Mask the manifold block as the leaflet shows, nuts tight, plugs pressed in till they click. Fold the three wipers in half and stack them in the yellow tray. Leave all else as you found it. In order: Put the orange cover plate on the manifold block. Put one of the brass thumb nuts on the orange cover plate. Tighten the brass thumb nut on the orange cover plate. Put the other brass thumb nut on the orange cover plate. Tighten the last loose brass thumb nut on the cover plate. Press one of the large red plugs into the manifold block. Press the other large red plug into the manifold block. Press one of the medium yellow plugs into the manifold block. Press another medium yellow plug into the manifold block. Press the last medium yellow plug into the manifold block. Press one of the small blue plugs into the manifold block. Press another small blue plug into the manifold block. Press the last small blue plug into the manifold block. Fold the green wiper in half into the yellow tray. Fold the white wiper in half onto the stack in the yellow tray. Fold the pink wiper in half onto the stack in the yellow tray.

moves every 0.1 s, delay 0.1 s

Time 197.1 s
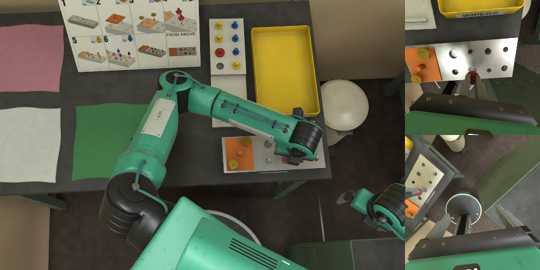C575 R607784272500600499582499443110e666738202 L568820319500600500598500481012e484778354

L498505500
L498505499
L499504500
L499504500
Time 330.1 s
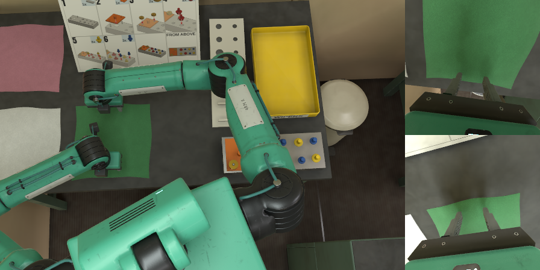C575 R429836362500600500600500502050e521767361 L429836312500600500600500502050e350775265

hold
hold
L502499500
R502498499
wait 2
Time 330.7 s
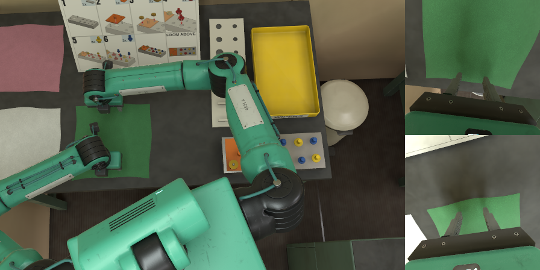C575 R429835362500600500600500502050e521767362 L429836313500600500600500502050e350775265

hold
R501502499 L501502499
R501508499 L501508499
R501512499 L500511500
R501511499 L500510500
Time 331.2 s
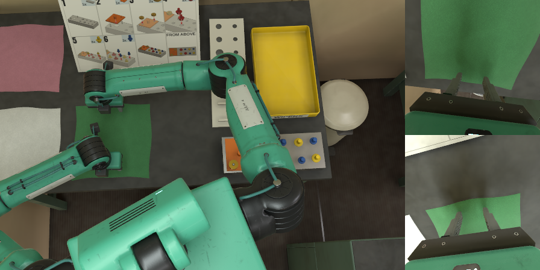C575 R429838362500600500600500502050e521768361 L429838313500600500600500502050e351776265

R500508499 L501508499
R501505499 L501505499
R501503499 L501503499
R501503499 L501502499
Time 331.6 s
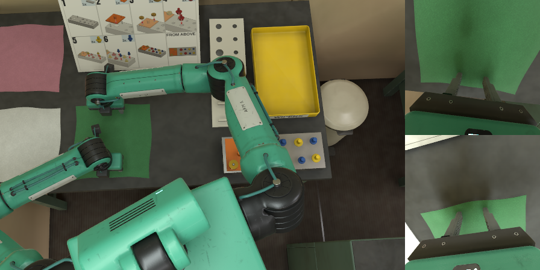C575 R429841362500600500600500502050e520769360 L429842313500600500600500502050e351777264

L501502500
L501502500
L501502500500500500497
L501502500500500500496
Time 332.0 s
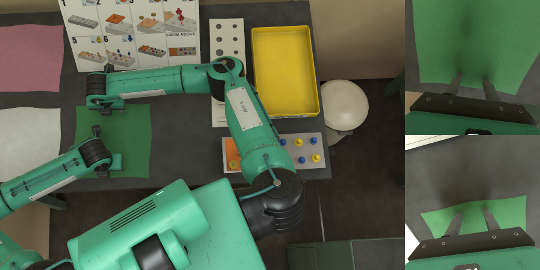C575 R429841362501600500600499502050e520769360 L429842313500600500600500502050e351777264

R501502499
hold
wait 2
R501502499500500500490 L501502500501500500490
R501502499500500500490 L501502500501500500490
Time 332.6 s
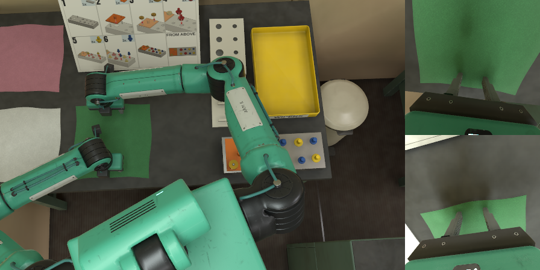C575 R429841362501600500600499502050e520769360 L429842313500600500600500502039e351778264

R501502499500500501490 L500501499500500499490
R502502499500500501490 L500501499500500499490
R501502499500500500490 L501502499500500500490
R500502499499500500490 L501502499500500500490
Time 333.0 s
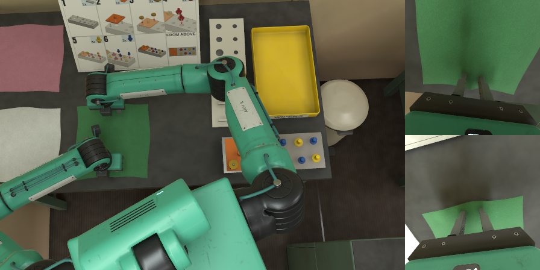C575 R430841362501600501600499502030e520769360 L429842313500600500600500501021e351777264

R500502499499500501490 L501502499500500500490
R501502499500500501490 L501502499500500500490
R501502499500500500490 L502501499500500500494
R501503499500500500493 L502501499500500500495
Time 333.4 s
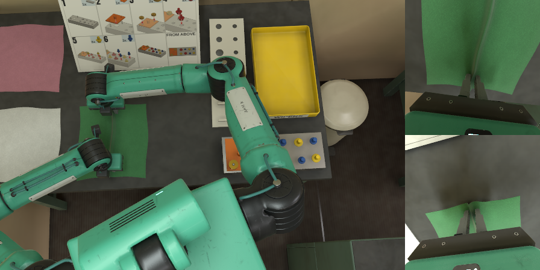C575 R429841362500600500600500502012e520769360 L429842313500600500600500501003e351777264

R500502499500500500494 L501502499
R501502499
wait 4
R501503499
hold
R501502499
hold
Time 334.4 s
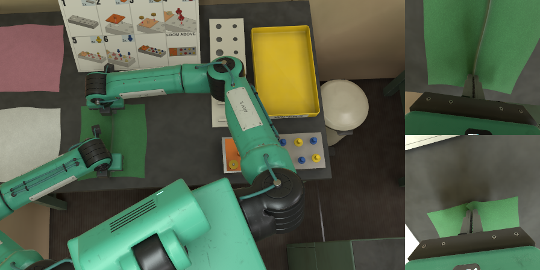C575 R429841362501600500600499502003e520769360 L429842313500600500600500502003e351777264

hold
hold
hold
R501503499
hold
R501502499
hold
hold
hold
R501503499
L501501499
R501502499
L501502499
hold
hold
R501503499
hold
hold
R501502499
hold
hold
hold
R501503499
hold
R501502499
hold
hold
R501503499
hold
R501502499
hold
hold
hold
R501503499
hold
R501502499
hold
hold
R501503499
hold
R501502499
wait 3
R501499499500500501500 L501499499
R501495499 L501495499
R500488499500500501495 L501488500
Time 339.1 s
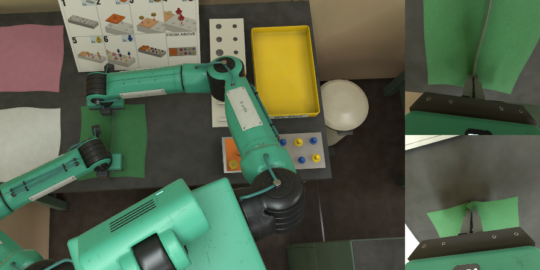C575 R429841362500600500600500502003e521769360 L429842313500600500600500501003e351777264

R501481499 L501482499
R502477499 L501477499
R501474499 L501474499
R501473500 L501473499
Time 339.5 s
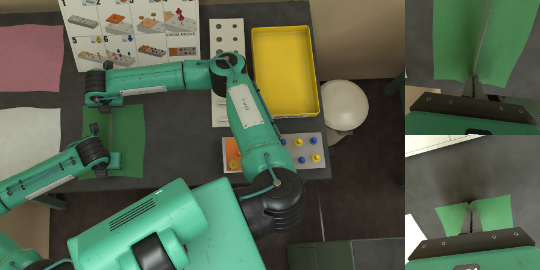C575 R429833362499600500600501502002e522765363 L429833313500600500600500502003e350774265

R501473500 L501473500
R501474499 L501474500
R501473499 L501474500
R501473499 L501473499e497487508
